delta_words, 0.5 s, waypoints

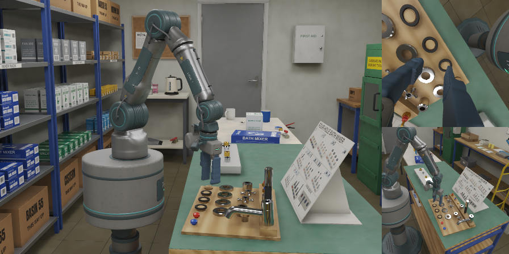R 57 444 1462, -4 100 7, -51 -8 86, 48. Base. Camera 528, 0 17 98, 100 0 0

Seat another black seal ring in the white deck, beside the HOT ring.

R left 10 down 33 away 23 tipaway 0 B500500500
